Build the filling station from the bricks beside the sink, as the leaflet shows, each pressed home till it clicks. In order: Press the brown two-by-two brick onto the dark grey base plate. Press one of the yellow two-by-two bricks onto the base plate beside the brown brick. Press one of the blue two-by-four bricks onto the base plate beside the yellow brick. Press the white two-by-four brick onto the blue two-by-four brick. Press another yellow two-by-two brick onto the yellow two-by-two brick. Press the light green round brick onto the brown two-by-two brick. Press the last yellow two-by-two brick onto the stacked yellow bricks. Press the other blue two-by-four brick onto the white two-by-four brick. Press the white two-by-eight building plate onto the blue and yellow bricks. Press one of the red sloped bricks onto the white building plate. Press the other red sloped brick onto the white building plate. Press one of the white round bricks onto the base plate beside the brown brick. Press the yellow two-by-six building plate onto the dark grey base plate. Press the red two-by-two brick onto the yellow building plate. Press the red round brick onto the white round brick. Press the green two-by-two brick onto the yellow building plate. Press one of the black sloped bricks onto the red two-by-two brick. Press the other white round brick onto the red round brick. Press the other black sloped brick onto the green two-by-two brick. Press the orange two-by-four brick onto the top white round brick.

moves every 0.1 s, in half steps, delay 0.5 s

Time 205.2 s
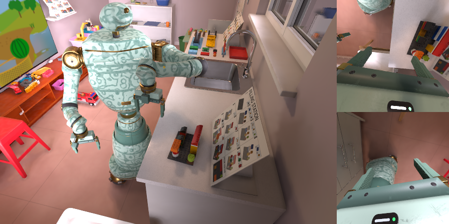C540 R390717425499600500402499479110e352684482 L483643419500600500595500468110e539604461

hold
hold
hold
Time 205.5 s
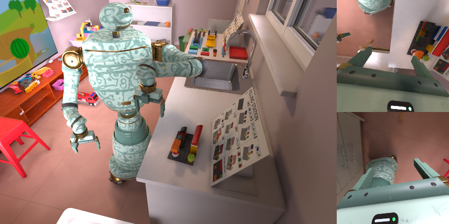C540 R390717425499600500402499479110e352684482 L483643419500600500595500468110e539604461

done
